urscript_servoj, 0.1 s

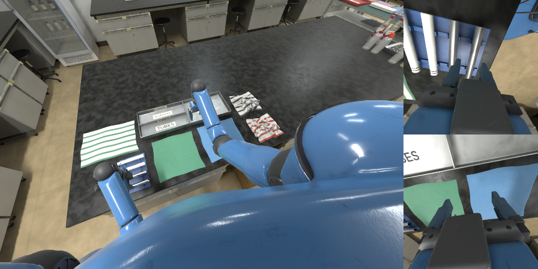R joints -1 31 81 0 -112 1, 608 -206 949, 0 0 -100, 0 -100 0, 94. L joints 13 -7 116 0 -109 -102, 378 283 857, 0 0 -100, -100 -2 0, 46. Torso joints 714. Base. Head -21 59. Camera 93 -25 1625, 48 -19 -86, -36 -93 0
servoj([-0.0173, 0.5466, 1.4086, 0.0000, -1.9555, 0.0172]) # right
rq_move(0) # right
servoj([0.2257, -0.1233, 2.0189, 0.0042, -1.8955, -1.7727]) # left
rq_move(130) # left
set_torso([0.714])
set_base([0.000, 0.000, 0.0000])
set_head([-0.3718, 1.0297])

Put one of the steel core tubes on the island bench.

servoj([0.2310, -0.1335, 2.0087, 0.0039, -1.8746, -1.7927]) # left
set_base([0.000, 0.000, -0.0003])
